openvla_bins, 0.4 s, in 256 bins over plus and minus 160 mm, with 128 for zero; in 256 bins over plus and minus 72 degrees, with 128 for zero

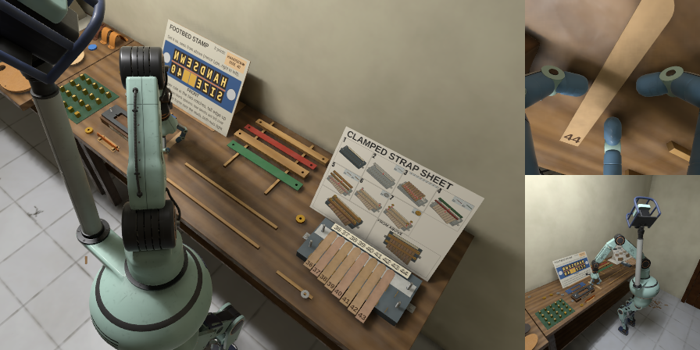R -346 -113 1510, 0 61 79, 83 44 -34, 48, tips 0 -32 133, 28 16 133, -27 16 133. Base. Camera 1954, 0 -61 -79

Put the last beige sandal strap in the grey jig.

128 133 135 128 128 128 84 128 129 128 128 128 128 128 128 128 128 128 128
